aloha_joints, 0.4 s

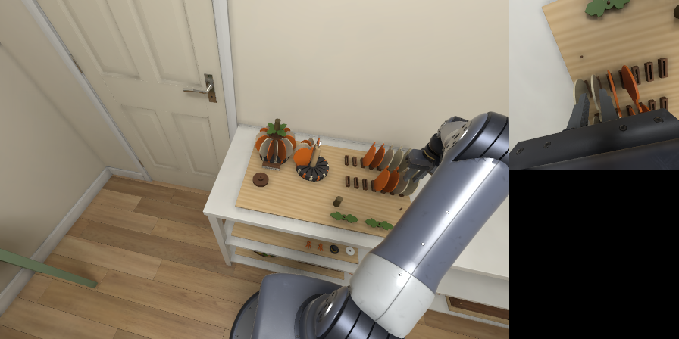R joints 28 58 56 0 66 -28, 581 -279 958, 1 0 -100, 0 100 0, 20. Torso joints 570. Base. Camera 15 169 1589, 60 14 -79, 22 -97 0
[0.492, 1.010, 0.974, 0.001, 1.149, -0.489, 0.19, 0.570, 0.000, 0.000, 0.000]

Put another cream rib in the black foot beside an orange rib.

[0.485, 1.045, 0.996, 0.007, 1.087, -0.485, 0.00, 0.570, 0.000, 0.000, 0.001]
